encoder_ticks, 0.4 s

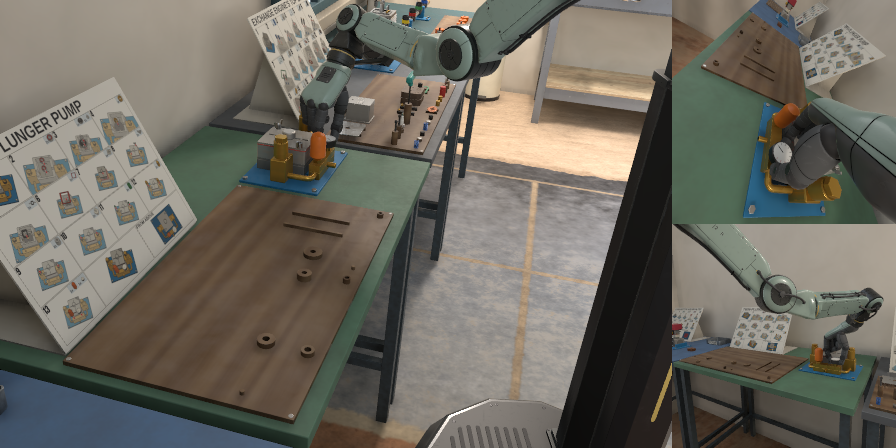R joints 53 37 56 34 -102 -103, 504 -383 866, -2 -2 -100, 57 82 -3, 19, tips 20 29 148, 20 81 149, 8 54 76, -13 51 67. Torso joints 710. Base. Camera 496 1088 1458, -1 -88 -48, -100 -1 6
2647,2467,2681,2439,885,875,19,20,29,148,20,81,149,8,54,76,-13,51,67,710,0,0,2048

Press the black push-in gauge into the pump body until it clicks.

2648,2463,2700,2441,874,884,4,22,60,138,25,50,139,8,54,76,-13,51,67,710,0,0,2048
